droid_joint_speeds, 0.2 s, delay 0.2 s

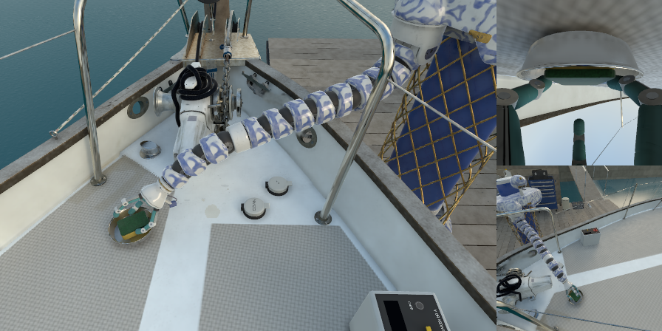R joints 11 28 5 0 18 -8 -79, 1134 -518 665, 83 -20 -53, 46 78 43, 85, tips 0 -50 147, 44 25 146, -43 25 146. Torso joints 256. Camera 1273 184 1497, -50 -51 -70, -72 69 0

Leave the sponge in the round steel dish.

[-0.23, -0.05, 0.16, 0.14, -0.02, -0.14, 0.09, 0.40, 0.000, 0.000, 0.000, 0.000, 0.000, 0.000, 0.000, 0.000, 0.000, 0.000]
